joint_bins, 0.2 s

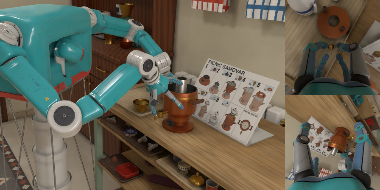R joints 49 17 -32 98 -129 80 95, 509 8 248, 31 60 -74, -82 56 11, 126, tips 0 -73 123, 72 0 123, 0 72 123, -72 0 123. L joints 41 70 -62 107 -134 97 89, 399 492 106, 3 57 -82, 75 53 39, 34, tips 0 24 123, 24 0 123, 0 -23 123, -24 0 123. Torso joints 482. Base. Camera 734 -1048 675, -27 89 -36, 95 30 4

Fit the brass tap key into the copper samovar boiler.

128 128 128 128 128 128 128 255 128 128 128 128 128 128 128 128 128 128 128 128 127 128 128 128 128 127 128 68 128 128 128 128 128 128 128 128 128 128 128 128 128 128 128 128
